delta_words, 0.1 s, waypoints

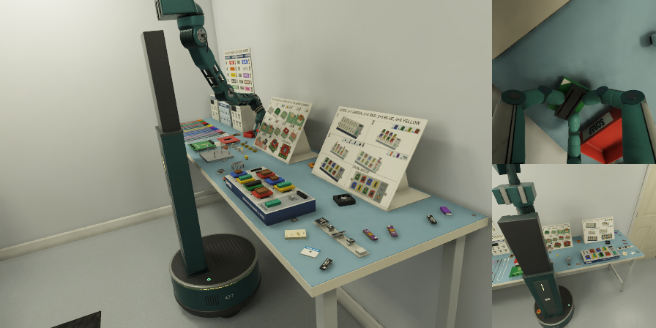R 61 496 1972, 0 100 0, -79 0 62, 31, tips 0 -25 136, 19 11 136, -21 12 136. Base. Camera 509, -4 32 95, 99 11 0

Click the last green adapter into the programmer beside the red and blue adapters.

R right 0 ccw 1 tipright 1 close 14t500503499i498499499m501498499
